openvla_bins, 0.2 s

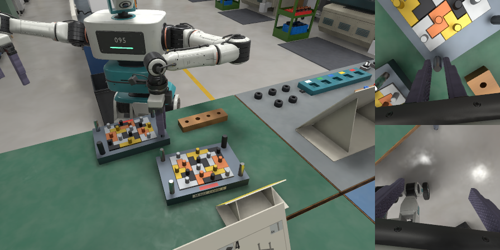R -673 -180 909, 1 78 63, -92 -24 31, 128. L -95 14 890, 2 78 63, 8 -63 78, 24. Base. Camera 638, -2 -78 -63

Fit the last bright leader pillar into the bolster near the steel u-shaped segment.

128 128 128 128 128 128 255 129 115 118 128 128 128 67 128 128 128
